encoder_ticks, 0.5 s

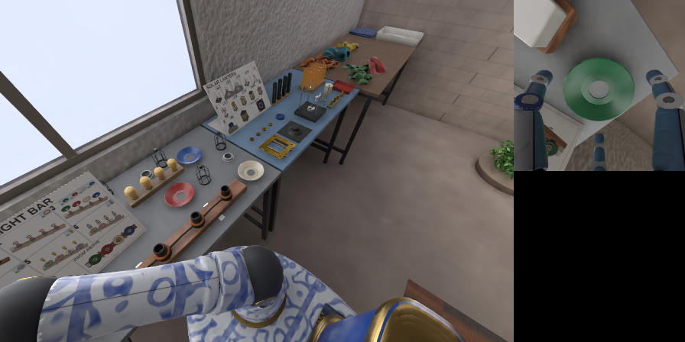R joints -56 60 -10 66 10 55 -59, 439 459 873, 1 0 -100, -24 97 0, 142, tips 0 -82 147, 71 41 147, -71 41 147. Torso joints 580. Base. Camera -12 90 1601, 40 -51 -76, -78 -62 0
1414,2728,1936,2794,2162,2675,1381,142,0,-82,147,71,41,147,-71,41,147,580,0,0,2048

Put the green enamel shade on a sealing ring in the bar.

1416,2736,1939,2798,2161,2656,1374,142,0,-83,147,71,41,147,-71,41,147,580,0,0,2048
